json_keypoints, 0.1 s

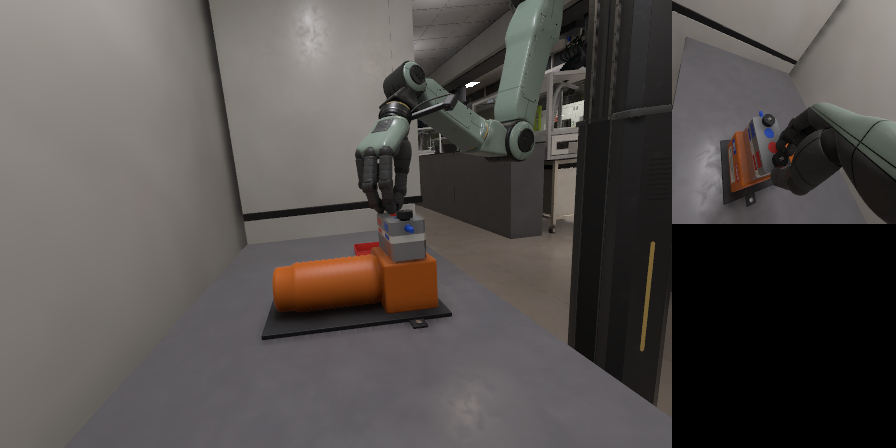R 442 390 182, 0 0 -100, 40 92 0, 30, tips 18 31 148, 31 80 150, 8 81 150, -13 50 75. Camera 391 964 260, 27 -94 -19, -96 -26 -10
{"arm": {"points": [442.6, 390.0, 302.3, 431.9, 367.6, 182.2, 452.0, 413.3, 182.3], "thumb": [18.1, 31.4, 148.2], "index": [30.5, 80.0, 149.7], "middle": [8.2, 80.7, 149.8], "ring": [-13.3, 49.8, 74.7]}}

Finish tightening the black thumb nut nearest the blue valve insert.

{"arm": {"points": [442.4, 390.2, 302.2, 431.8, 367.7, 182.2, 451.9, 413.4, 182.3], "thumb": [18.6, 31.5, 149.0], "index": [30.3, 80.0, 150.4], "middle": [8.2, 80.8, 149.8], "ring": [-13.4, 49.4, 79.0]}}
